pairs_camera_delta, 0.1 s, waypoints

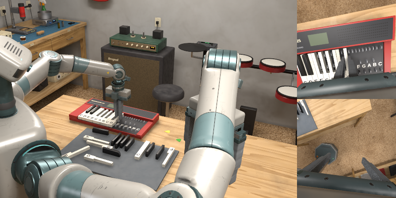R 150 161 826, -2 90 44, 63 35 -69, 128. L -161 97 1796, -2 90 43, 91 20 -37, 11. Base. Camera 1776, 2 -90 -44

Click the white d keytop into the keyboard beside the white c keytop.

R: position x=+1 y=+1 z=+0 | L: position x=+0 y=+11 z=+4 rotation rx=+0.2 ry=+0.0 rz=-0.1 grip=-11 | base forward=+0 left=+0 turn_left=-0.1
